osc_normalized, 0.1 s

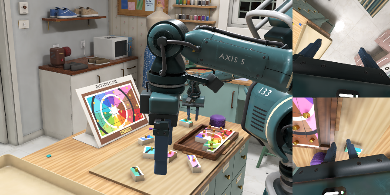R 315 -663 950, -1 -11 -99, 100 -4 -1, 30. L 372 451 1290, 0 0 -100, 0 100 0, 110. Base. Camera 328 1016 1569, 13 -95 -30, -99 -15 2

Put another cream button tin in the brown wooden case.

[0.052, -0.136, -0.014, -0.028, -0.003, -0.007, 0.45, 0.000, 0.000, 0.000, 0.000, 0.000, 0.000, -1.00, 0.000, 0.000, 0.000]
